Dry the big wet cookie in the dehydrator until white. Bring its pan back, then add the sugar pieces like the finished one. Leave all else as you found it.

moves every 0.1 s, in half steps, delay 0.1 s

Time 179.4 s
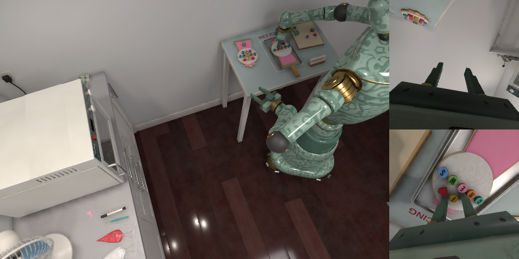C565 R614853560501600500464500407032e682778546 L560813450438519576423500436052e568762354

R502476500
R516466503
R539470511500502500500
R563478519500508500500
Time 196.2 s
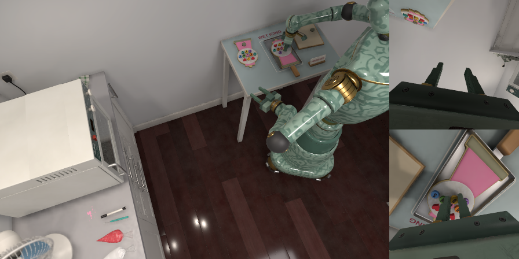C565 R621849546500600500463500407018e692780549 L560813450438519576423500436052e568762354

hold
R502500500
hold
hold
R500504498500494500500
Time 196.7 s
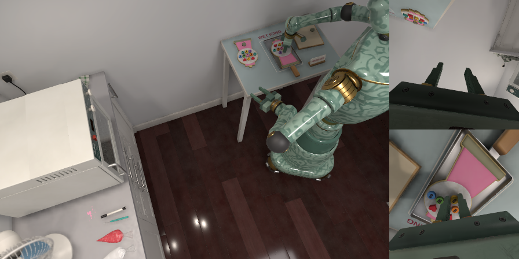C565 R621849545500600500462500407018e692780549 L560813450438519576423500436052e568762354

R500508498500490500500
R500516498
R500518500
R500514500
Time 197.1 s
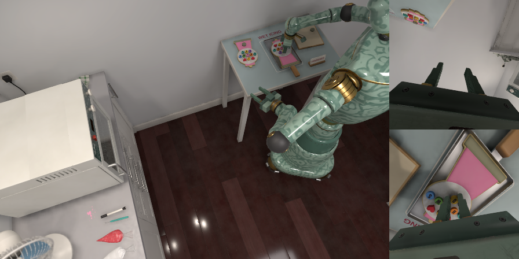C565 R621851545500600500467500406018e691781548 L560813450438519576423500436052e568762354

R500506500500500502514
hold
R500504500500500500500
hold
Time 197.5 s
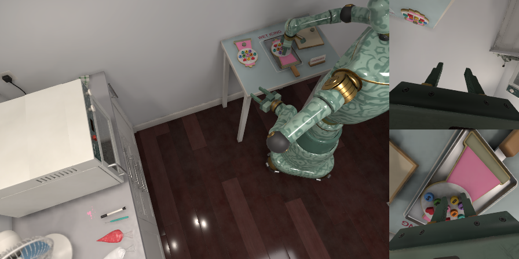C565 R621853545500600500466500406032e692782547 L560813450438519576423500436052e568762354

R500496498
R500484498
R504470504
R514466525500498500500
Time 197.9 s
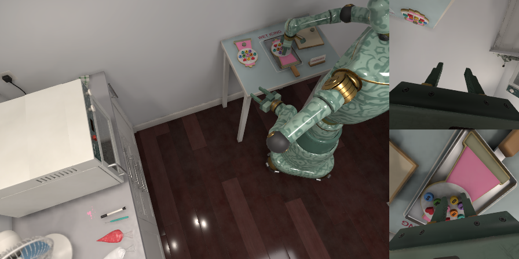C565 R621852545500600500466500406032e691782548 L560813450438519576423500436052e568762354

R526472550500494500500
R538482573500486500500
R545492588500478500500
R547498592500474500500
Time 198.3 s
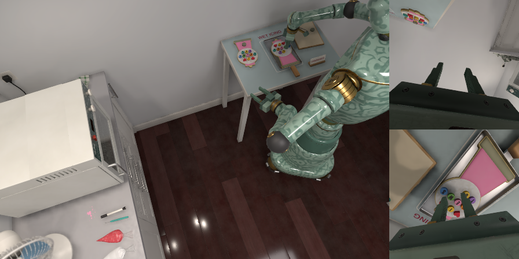C565 R625846554500600500471500404032e697778551 L560813450438519576423500437052e568762354

R547498592500474500500
R548500594500474500500
R546502594500474500500
R547506592502478500500
